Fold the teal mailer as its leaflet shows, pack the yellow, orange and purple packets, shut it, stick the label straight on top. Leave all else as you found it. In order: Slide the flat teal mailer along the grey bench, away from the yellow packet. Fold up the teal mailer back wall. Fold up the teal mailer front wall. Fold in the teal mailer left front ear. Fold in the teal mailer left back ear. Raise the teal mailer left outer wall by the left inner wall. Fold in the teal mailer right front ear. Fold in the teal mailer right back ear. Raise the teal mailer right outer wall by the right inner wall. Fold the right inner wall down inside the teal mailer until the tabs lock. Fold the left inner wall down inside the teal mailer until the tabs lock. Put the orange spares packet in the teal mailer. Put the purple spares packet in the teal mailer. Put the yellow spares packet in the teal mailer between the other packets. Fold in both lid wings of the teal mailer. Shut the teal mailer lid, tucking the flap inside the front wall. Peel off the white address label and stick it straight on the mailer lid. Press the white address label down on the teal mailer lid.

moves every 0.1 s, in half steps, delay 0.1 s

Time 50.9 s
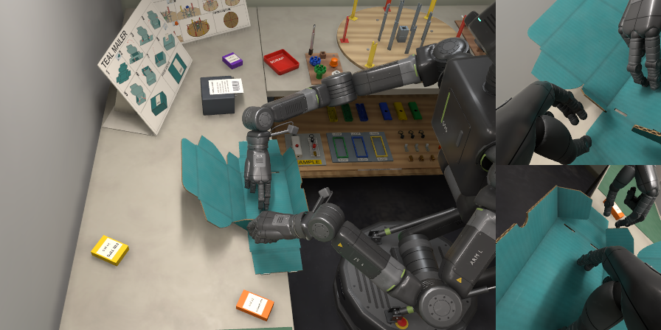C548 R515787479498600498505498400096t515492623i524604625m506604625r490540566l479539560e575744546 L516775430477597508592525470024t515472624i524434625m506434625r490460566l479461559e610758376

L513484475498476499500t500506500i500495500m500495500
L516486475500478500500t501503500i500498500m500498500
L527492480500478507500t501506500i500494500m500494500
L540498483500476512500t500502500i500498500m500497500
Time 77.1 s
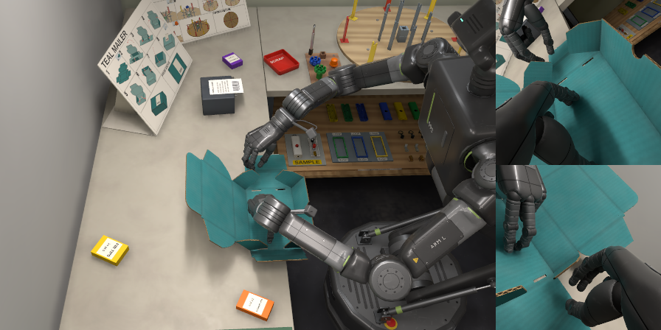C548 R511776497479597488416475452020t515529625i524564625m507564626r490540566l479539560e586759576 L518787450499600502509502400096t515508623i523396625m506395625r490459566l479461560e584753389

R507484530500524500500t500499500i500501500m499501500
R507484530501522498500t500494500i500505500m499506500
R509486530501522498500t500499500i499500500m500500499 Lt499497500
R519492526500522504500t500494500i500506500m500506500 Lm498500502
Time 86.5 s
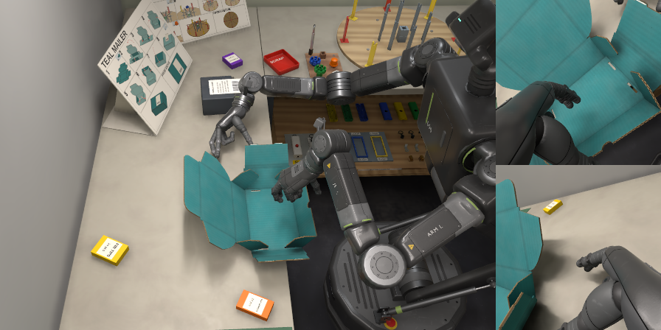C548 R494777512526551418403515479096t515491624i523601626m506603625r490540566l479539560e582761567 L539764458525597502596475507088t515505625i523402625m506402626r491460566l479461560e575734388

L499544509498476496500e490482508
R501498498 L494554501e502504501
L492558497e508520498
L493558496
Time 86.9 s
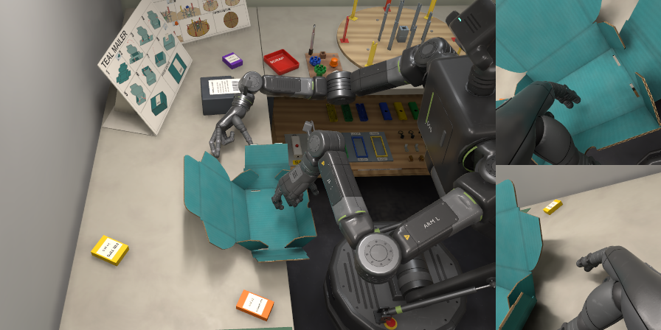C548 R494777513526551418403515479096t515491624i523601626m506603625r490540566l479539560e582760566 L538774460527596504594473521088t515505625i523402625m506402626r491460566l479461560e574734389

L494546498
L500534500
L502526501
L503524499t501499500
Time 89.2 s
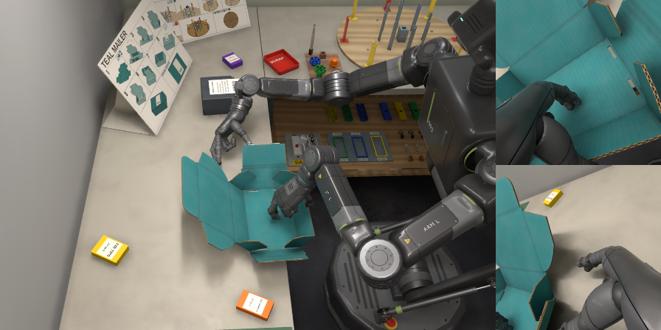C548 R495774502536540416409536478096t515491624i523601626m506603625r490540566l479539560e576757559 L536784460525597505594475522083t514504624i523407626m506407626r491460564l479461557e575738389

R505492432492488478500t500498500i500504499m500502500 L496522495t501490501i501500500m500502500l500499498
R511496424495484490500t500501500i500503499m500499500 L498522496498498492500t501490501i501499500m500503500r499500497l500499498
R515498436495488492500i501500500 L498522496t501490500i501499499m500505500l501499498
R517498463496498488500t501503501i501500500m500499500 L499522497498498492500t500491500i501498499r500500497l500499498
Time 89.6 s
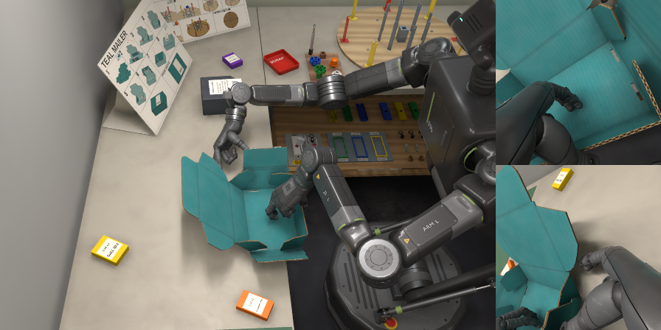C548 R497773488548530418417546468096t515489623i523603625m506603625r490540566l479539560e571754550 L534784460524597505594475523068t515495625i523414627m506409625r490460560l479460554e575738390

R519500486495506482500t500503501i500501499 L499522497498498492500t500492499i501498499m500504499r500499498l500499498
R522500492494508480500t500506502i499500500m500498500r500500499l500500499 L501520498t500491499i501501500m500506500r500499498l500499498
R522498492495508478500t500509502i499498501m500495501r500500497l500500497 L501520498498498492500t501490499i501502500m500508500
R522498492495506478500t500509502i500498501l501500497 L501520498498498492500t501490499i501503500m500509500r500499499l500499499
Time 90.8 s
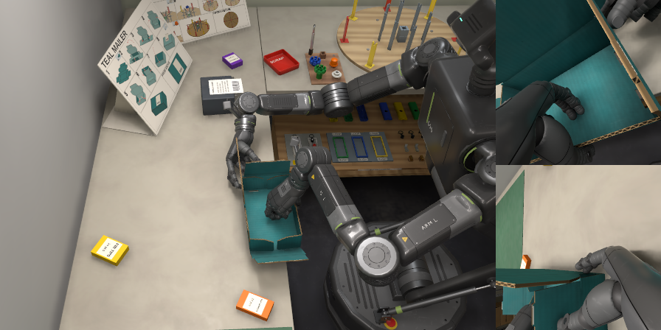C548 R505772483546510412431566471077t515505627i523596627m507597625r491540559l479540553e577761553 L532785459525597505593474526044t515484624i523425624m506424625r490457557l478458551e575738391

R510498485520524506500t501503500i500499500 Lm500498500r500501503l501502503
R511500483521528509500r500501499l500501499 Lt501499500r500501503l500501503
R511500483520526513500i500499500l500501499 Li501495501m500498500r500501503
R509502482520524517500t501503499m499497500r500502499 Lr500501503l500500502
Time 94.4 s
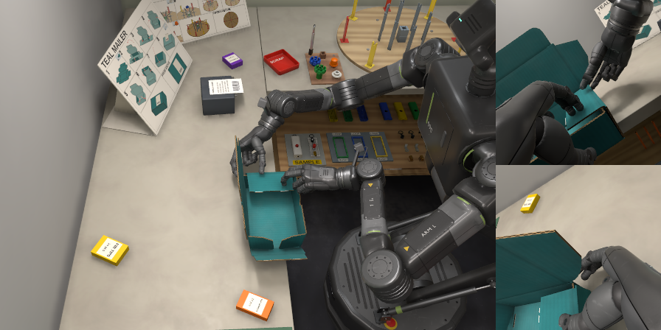C548 R505773491507548413409538514061t515509625i524585625m507585626r490541566l478539559e589765570 L539775475448584515585553493056t515488624i523418625m506417626r490460566l478461560e581746386

R514498519504472527500
R516498512505470529500t500501500i500499500m500499500
R516496512505470529500t500504500i500497500m500497500 Lm501502499
R514496511503474528500t500500499i500499500m500499500
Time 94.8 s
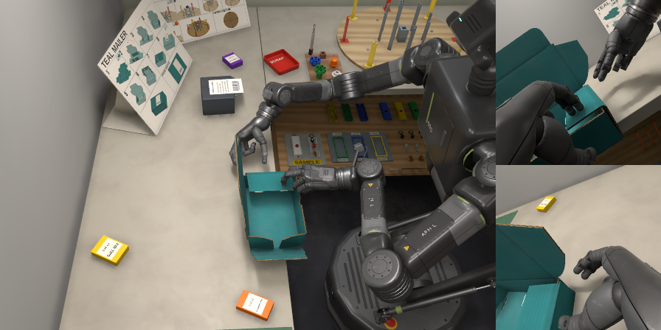C548 R508772496514553416402520496062t515508625i524585625m507585626r490541566l478539559e592765575 L539775475448584515584553493056t515488624i523418625m506416626r490460566l478461560e581746386

R508496505503484518500t500503500i500497500m500497500
Rt500499500i500501500m500501500 Lm500503500
R503498499
hold
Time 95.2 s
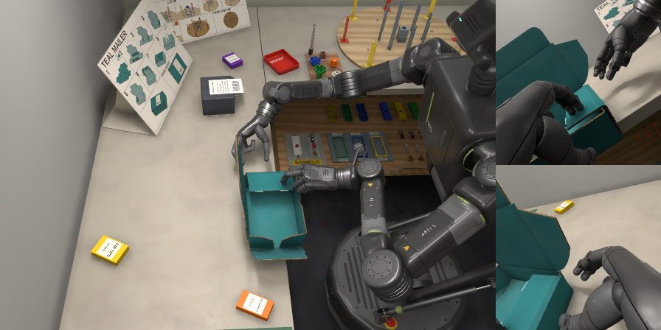C548 R509772497517556419401510486059t515510625i524584625m506584626r490541566l478539559e592765576 L539775475448584515584553493056t515488624i523418625m507417625r490460566l478461560e581746386

hold
hold
hold
R504498498
Lm499503500
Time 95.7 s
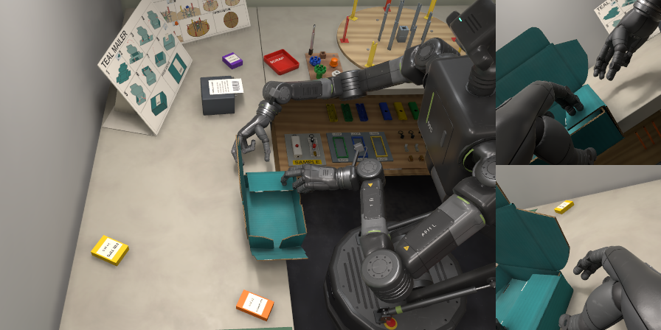C548 R509772497517555418401510487060t515509625i524585625m507585626r490541566l478539559e593765576 L539775475448584515584553493056t515488624i523418625m507417625r490460566l478461560e581746386

hold
hold
hold
R508498503502488511500m500499500
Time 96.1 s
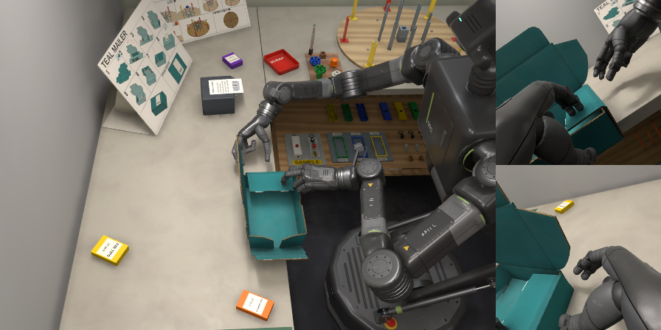C548 R509772497517555418401510487060t515509625i524585625m507585626r490541566l478539559e593765576 L539775475448584515584553493055t515488624i523418625m506418625r490460566l478461560e581746386

R513496509504478524500t500504500i500497500m500497500r500500499
R517496511505472529500t500501500i500498500m500498500r500499500
R516496508505472529500t500503500i500498500m500498500
R512496500507474530500t500499500i500501500m500501500r500500501
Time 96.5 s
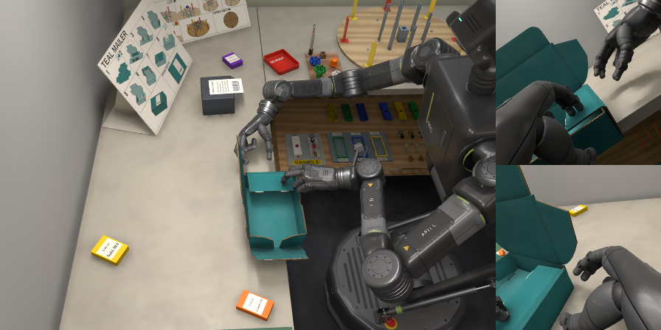C548 R512772499520561424405493470056t515511625i524583625m506583626r490540566l478539559e594765577 L539775475448584515584553493055t515488624i523418625m506418625r490460566l478461560e581746386

R510494492507474533500
R510492488509474534500m500501500
R510492488509476534500 Lm500502500
R509492487507476533500 Lm501502501
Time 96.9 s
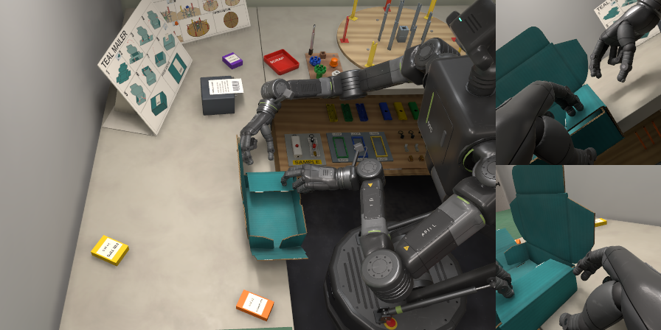C548 R514772498518570431415475453058t515511625i524584625m507583626r490540566l478539559e593765576 L539775475448584515584553493055t515488624i523418625m506418625r490460566l478461560e581746386

R509494487508476531500t500499500
R510494488508476531500
R512494489510476533500
R510494488509476534500
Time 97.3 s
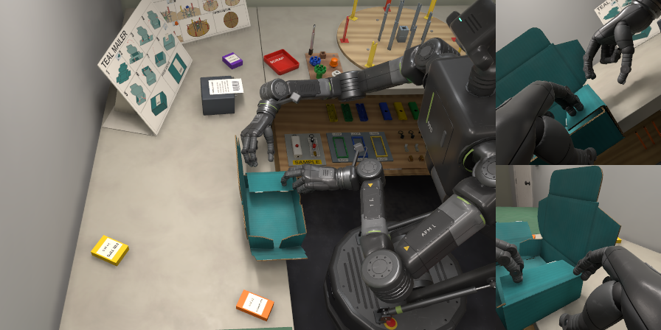C548 R515771496512577438432461438058t515510625i524584625m507583626r490540566l478539559e592765574 L539775475448584515584553493055t515488624i523418625m507418626r490460566l478461560e581746386

R510494488507476533500i500501500m500501500 Lm500502499
R510496488508476531500
R510494485508476531500
R512496477507474533500
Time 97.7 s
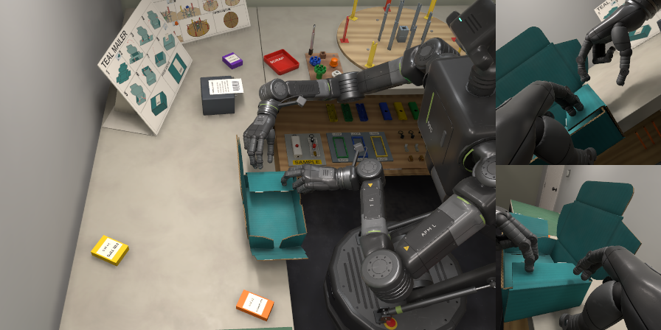C548 R517771493504582444454451426059t515510625i524584625m507584625r490540566l478539559e590765572 L539775475448584515585553493055t515488624i523418625m507418625r490460566l478461560e581746386

R514500471506474532500t500499500
R514502466507474530500t500500499i500499500
R514502466507474530500t500499500i499500500 Lm499502499
R514500466507474530500t500504500i500498500m500497500r500500499
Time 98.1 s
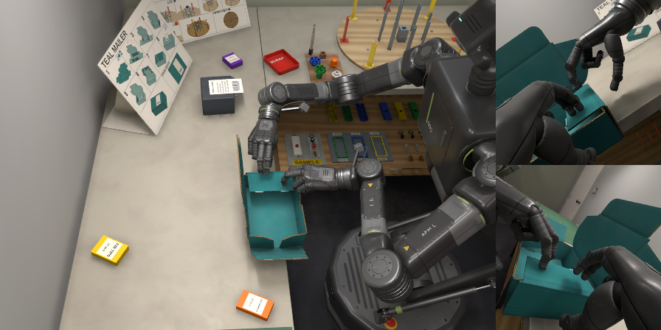C548 R519771487495585447480447417059t515510624i524584625m507584625r490540566l478539559e588765569 L539775475448584515585553493055t515488624i523418625m507418625r490460566l478461560e581746386

R513502465508474529500t500501500i500499500m500499500r499500500 Lm499502500
R508510465509480520500t500505500i500498500m500498500r500500499 L501498498
R503520469507486507500t500500499i500499500r500500501
R502516482506494502500t500499500r501500500 Lm500502500
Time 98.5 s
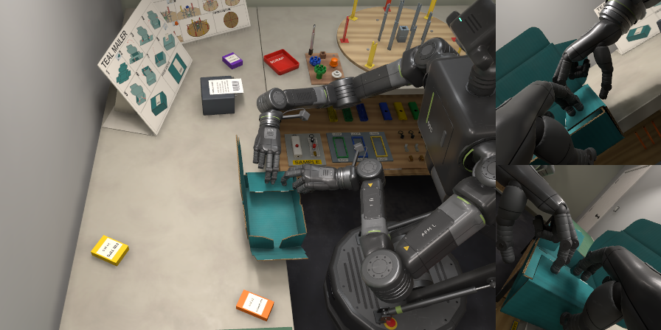C548 R520774481491586451499450413055t515512624i524582625m506582626r490540566l478539559e585765564 L539775475448584515584553493055t515488624i523418625m506418625r490460566l478461560e581746386

R503504492503498499500r500500501
hold
hold
Lm501501500
R502502497507498500500t501503500i500499500m500498500r500500499 Lm501500500
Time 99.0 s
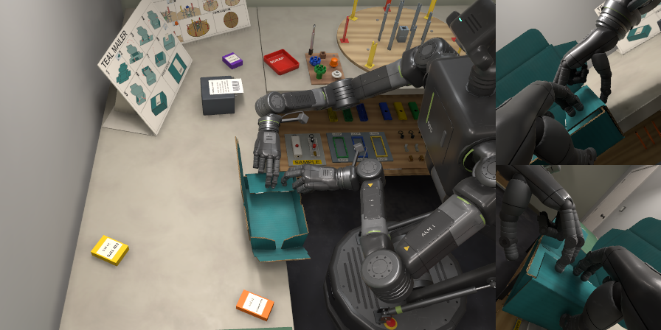C548 R520775480491587452500452413057t515510624i524582625m506582626r490540567l478539559e584765563 L539775475448584515584553493055t515488624i523418625m506418625r490460566l478461560e581746386

R502508494521492501500t501511499i500495500m500494499r500500498l501500499
R503510492531490501500t501518498i499492499m500492498r500500497l501500497 L505488496
R502514494535490501500t500510500i500495500m500494499r500500497 L508466488
R502516497532492502500t500505500i500496500m500494500 L504452472495494497500t500505500i500494500m500494500
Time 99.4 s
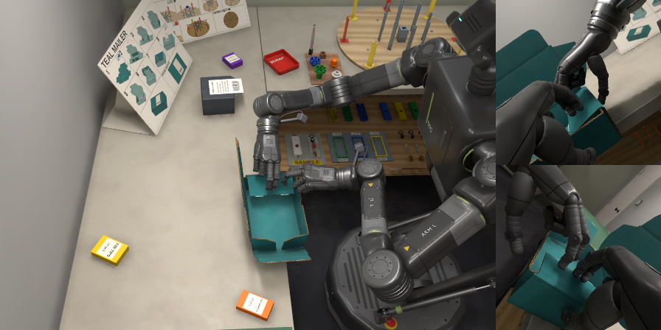C548 R520777480493594467505468406044t515519624i523578625m506578625r490540564l479540557e579760562 L540773474449584515585553493055t515488624i523418625m507418625r490460566l478461560e581745385

R500514500529494502500i500496500m500495500 L495454452489484488500t500511500i500489500m500489500
R502514501525494502500t499503499i500494499m500494499 L489464436481478481500t500516500i500485500m500484500e487460487
R502510501522494502500t500504500i500497500m500497500 L486472429480474480500t501518499i500484500m500483500e487458487
R501508503518496502500t500505500i500497500m500497500r500501500 L484476425478474479500t501514499i500488500m500486500
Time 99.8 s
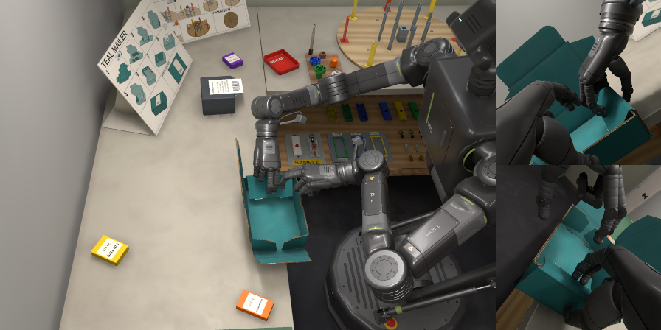C548 R520780480493599484510485402036t515522624i523573625m506573624r490540563l479540556e574755559 L538766462457590500590543500088t515505624i524401625m507402625r490460566l478461560e580738382

R500506504515498503500i500497500m500497500 L486482425478474479500i500493499
R501508506513498501500t500504500i500496500m500496500 L488490423478474479500
R501506506512498500500t500504499i500496500m500496500 L488498423478472479500
R501506506511498502500t500504499i500496500m500496500 L485508426480472480500e499482490
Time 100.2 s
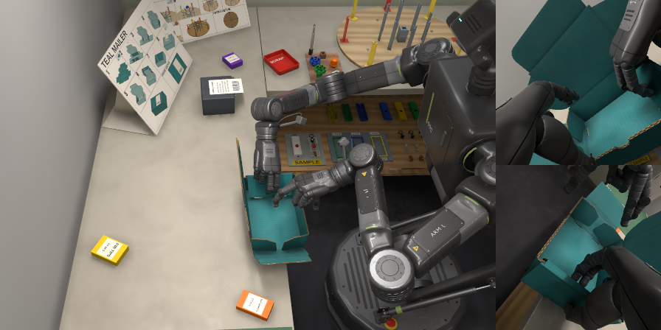C548 R520781481492599493512494401029t515526624i523571625m506570624r490541563l479540556e572753558 L536764445473594479595530512096t516512623i524395624m507394625r490460566l478461560e580733380

R501506506511498502500t500504499i500496500 L486522434480474480500e499488494
R501502506m500497500 L486536448481480485500e501500498
R501498506498500499500t500504500i500497500 L486540474489488495500e502512504
R501498506494498498500t500505499i500497499m500497499 L483536494496496500500t500499500i500501500m500501500e502512504
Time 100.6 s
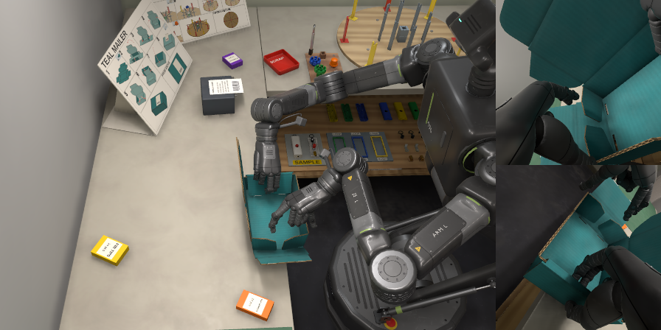C548 R520782482492600498512499401024t515528623i523568625m506567625r490541563l479540556e572752558 L533770434486593466595522522096t515512623i524395624m507394625r490460566l478461560e580733379

R501498506492498497500t500506499i500496499m500496499r500500499 L478528500502500494500
R501496506492498497500t501507498i500495499m500495499 L478520500503500488500t500495502
R501496506492498497500t500508498i500494499 L487514501503500488500t500496502i500502501m500503500
R501496506492496497500t500510498i499494499 L497510505502502489500i500505501m500505500
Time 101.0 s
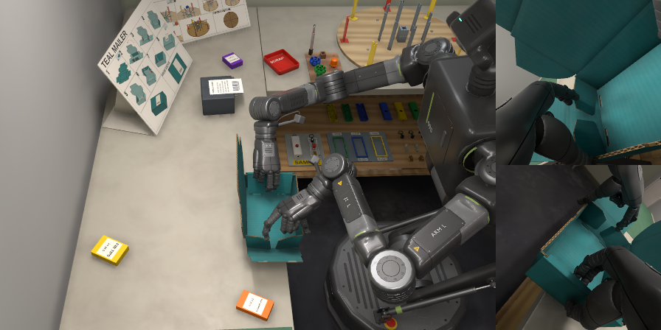C548 R520781483494600493514493401021t516529623i524567625m506565624r490541562l479539556e573753559 L530775434493594467596515523096t513510624i524396625m507395625r490460566l478461560e580734380

R501496506492496497500t499511498i499493499m500496499l500500499 L501510506502504489500
R501494503494498498500t499512497i499492498m500495499r500500499 L501510506503504492500t502491502i500504501r500500499l500500499
Rt500512497i499491498m500494499 Li500502501m500501501r500500498l500499498
Rt500513496i499490497m499493498r499501498l500501499 L502502501501500498500t501490502i500504501m500503501r500500497
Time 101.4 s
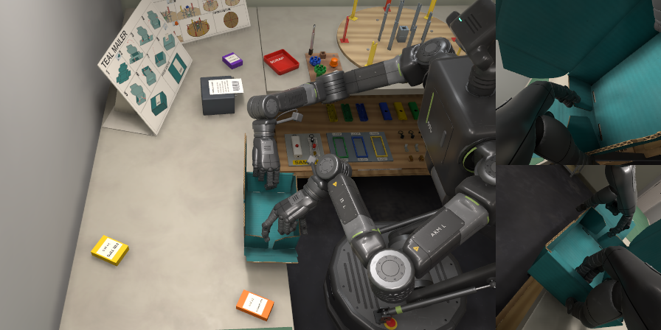C548 R520781484495599489515490402016t516533623i523565625m507562624r490541561l479540555e573753559 L530777435497595468597510521088t515503625i523401626m506399625r490460565l478461559e580734380

Rt500514496 Lt500492501i500504500r500500497l501499497
Rt500516495i499490498m499493498r500501498l500501498 Lt501493501i500504500m500504500r500500497
Rt501516494i499490497m500493497 Lt501494500i500503500m500503500r500500497l501499498
Rt501517494i499489497m500492497r500500498 Lt501495500i500503500m500503500r500500497l500500498
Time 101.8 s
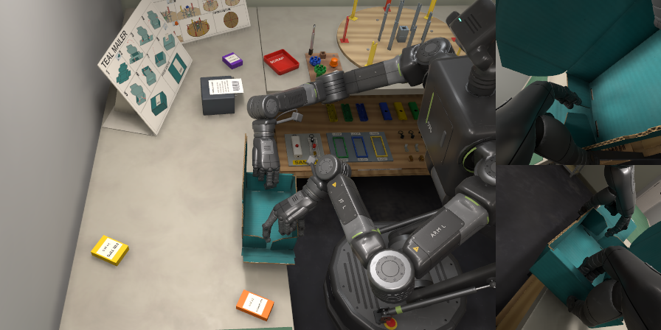C548 R520781484495599489515490402010t516536623i523563625m506560624r490542559l478541554e573753559 L529777435498595468597509521075t515495626i523406627m506403626r490460561l479460556e580734380

Rt501518493i499488496m500492496 Lt500499500i500501500m500501500l500500498
Ri499487496m500491496l500500499 Lt500514498i500493499m500496499r500500502l500501502
Rt501519493i498487496 L503496499t500517497
Rt501520492i498487495m499491496 Lt500512498r500500503
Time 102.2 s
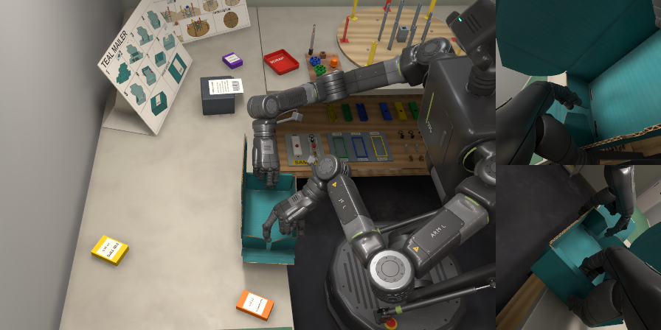C548 R520781483495599489515490402008t516537623i524561625m507558624r490542558l478541553e573753559 L530777435498595469597509521086t515503625i523402626m506402625r490460562l479460556e580734380

Rt501522491i498486495m499490496 Lt500503499m500498500r500500502l500500502
Rt502523491i498485495 Lr500500502
Rt502524490m499489495 Lr500500502l500500502
Rt502524489i497484494m499488494 Lr500500502
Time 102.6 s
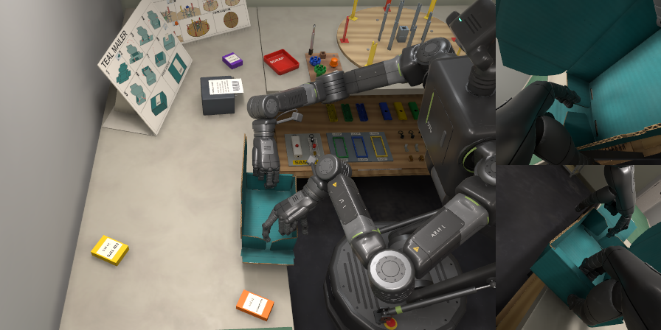C548 R520781483495599489515490402007t516538623i524561625m506558625r490542558l478541552e573753559 L530777435498595468597510521091t515506624i523401626m506401625r490460564l478460558e580734380

L503496502499500502500
R502500501t502526488i497482493m500487493
hold
R502498501t503528487m499486493r500501499
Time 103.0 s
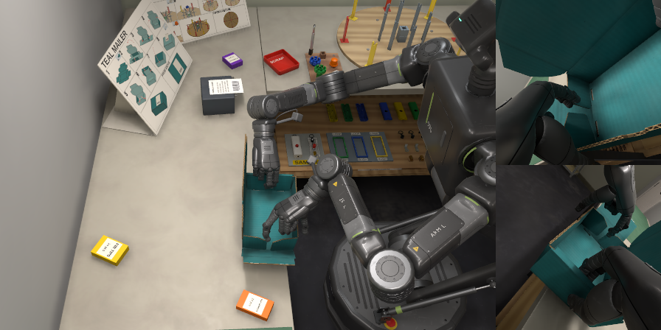C548 R520781484495599489515490402007t516538623i523561625m507558624r490542558l478541552e573753559 L530777435497595468597510521091t515506624i523401626m506400625r490460566l478461559e580734380

Rt503529486i498481492
hold
Rt503530484m500485492l500501499
Rt503532484i496480492
